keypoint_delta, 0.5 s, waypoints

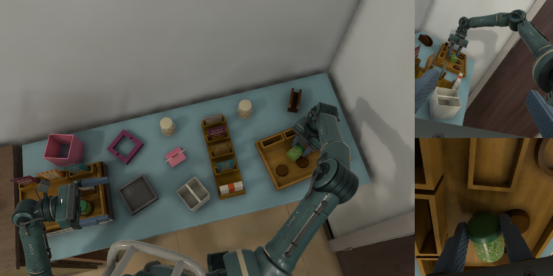R 235 1198 410, -21 96 -18, 66 0 -75, 39. L -351 948 193, 98 7 19, 20 -32 -93, 110. Base. Camera 1236, -7 93 36, 100 7 0

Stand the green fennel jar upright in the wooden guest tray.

R502448486518505516520509530 B500500500
